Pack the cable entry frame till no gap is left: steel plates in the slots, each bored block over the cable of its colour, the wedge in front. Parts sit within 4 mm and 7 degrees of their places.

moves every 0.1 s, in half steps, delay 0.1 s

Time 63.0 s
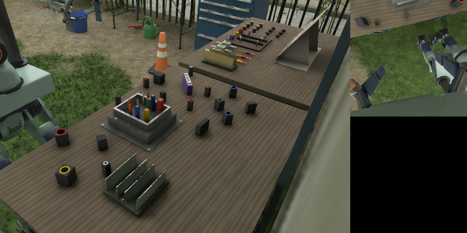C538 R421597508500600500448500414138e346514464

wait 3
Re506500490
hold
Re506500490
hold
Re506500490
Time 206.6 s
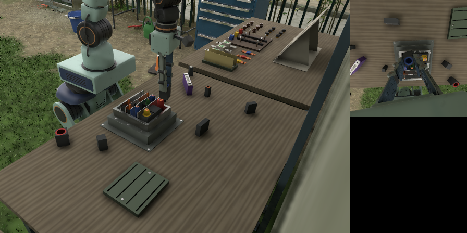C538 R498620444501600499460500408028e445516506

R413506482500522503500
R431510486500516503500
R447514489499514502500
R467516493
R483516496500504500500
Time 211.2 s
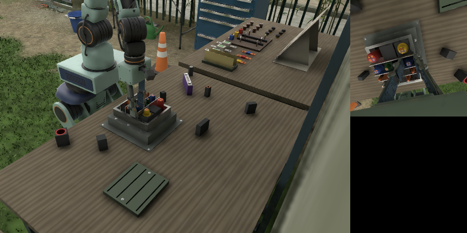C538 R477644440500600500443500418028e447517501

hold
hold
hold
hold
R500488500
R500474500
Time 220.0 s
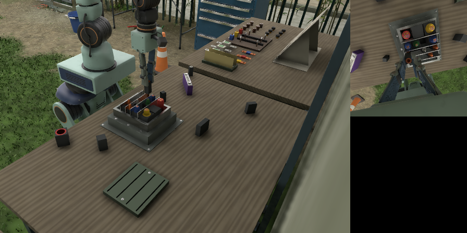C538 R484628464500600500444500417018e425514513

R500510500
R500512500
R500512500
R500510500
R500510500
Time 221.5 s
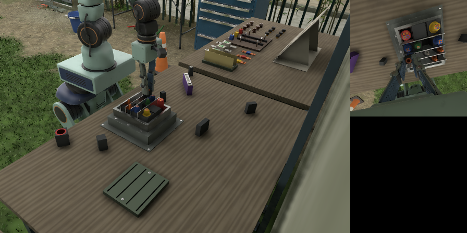C538 R484637464500600500444500417018e432514511

R500508500500500500510
R500504500500500500507
hold
hold
hold
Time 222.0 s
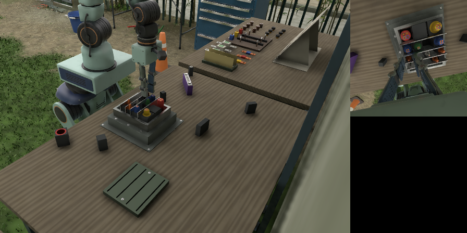C538 R484639464500600500444500417026e433514511

hold
hold
R500488500
R498476499
R492468491
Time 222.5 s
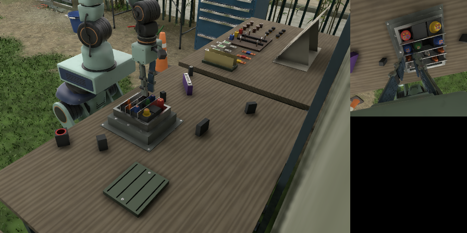C538 R484637464500600500444500417026e432514511

R483470480500504500529
R465480458500508500500
R448490438500510500500
R432496429500514500500
R419498432500518500500
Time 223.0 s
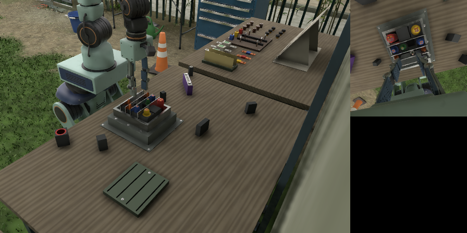C538 R473631451500600500438500422055e428514511

R410500439499522502500
R406502444499524502500
R405502448499524502500
R404500450499526502500
R401502453499526502500
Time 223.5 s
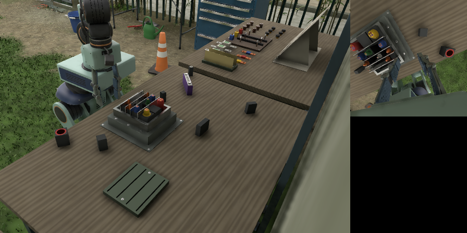C538 R450631437501600500424500435055e428514509

R402504454499524502500
R404510456499524502500e542506462
R404518456500524503500e552512447
R414530459499522502500e550518435
R425542465499520502500
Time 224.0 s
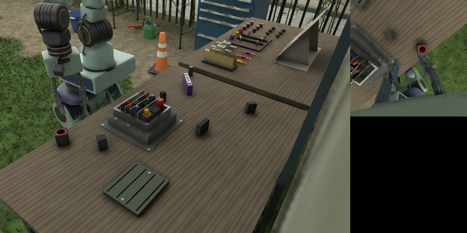C538 R422635424501600500410501456055e439517496

R448548477499516502500
R470548485499512502500
R487538494
R497528497499502502500
R500518500
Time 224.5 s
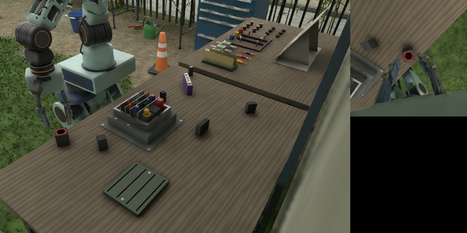C538 R414646421500600500406500465055e445522483

R502510501
R502504501
hold
R500500500
hold
R500502500
R499512502
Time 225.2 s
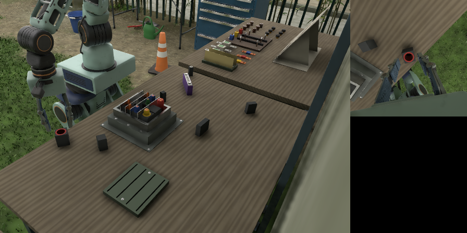C538 R414648421500600500406500465055e445522482

R497524500
R497528500
R500528500
R500520500
R500512500
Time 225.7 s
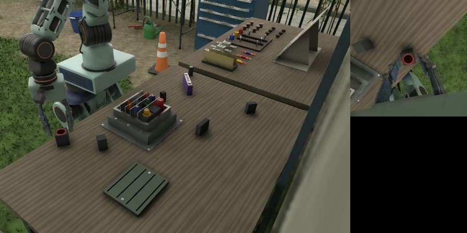C538 R414654421500600500406500465055e446525478

R500504500
hold
R500500500500500500460
R500500500500500500460
R500500500500500500460
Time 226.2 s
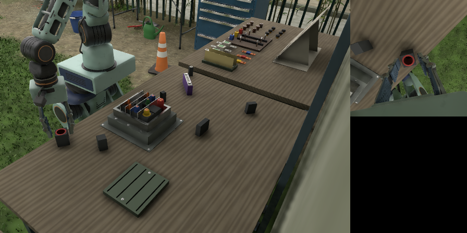C538 R414655421500600500406500465053e446525477

R500500500500500500460
R500500500500500500490
R500500500500500500490
R500500500500500500490
hold
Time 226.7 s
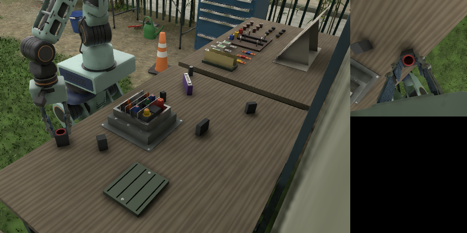C538 R414655421500600500406500465038e446525477

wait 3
R500488500
R500474500
R503452503
R507432504500498500500
R521414510500494500500
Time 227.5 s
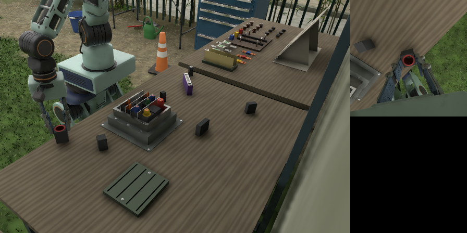C538 R414647421500600500407500464038e444521485

R535408514501490498500
R554416522503486500500
R569428527502484501500
R584444531500482500500
R592458536501480498500
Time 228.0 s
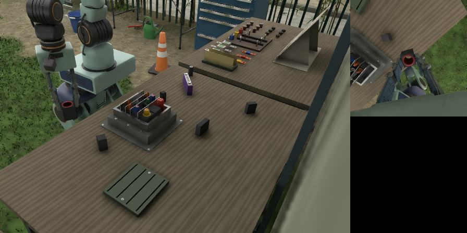C538 R425627425499600499410499455038e433515503

R597474537501480498500
R600484537501478498500
R600492537501478498500
R601496538501478498500
R601498538501478498500
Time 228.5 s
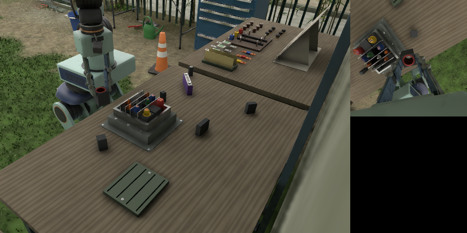C538 R454620436499600499422499437038e424514511

R601500538501478498500
R601500535501480498500
R601500535501480498500
R595502536501482498500
R585504533500484497500
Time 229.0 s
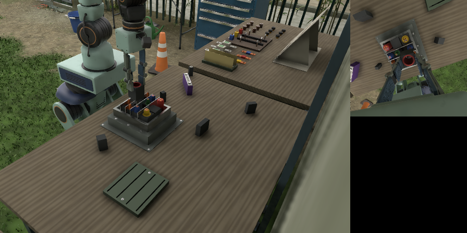C538 R482620446499600500436499423038e433514510

R569508527500488497500
R551512520500490500500
R531516510500494500500
R517518504
R506514502500498497500
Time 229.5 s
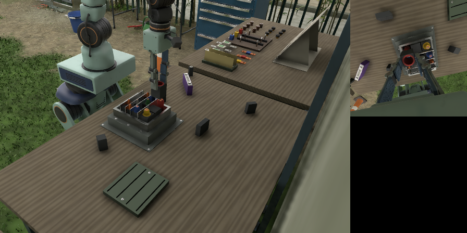C538 R496623452499600500443499418038e441515509

R502510501
hold
hold
hold
R498502499
R500504500
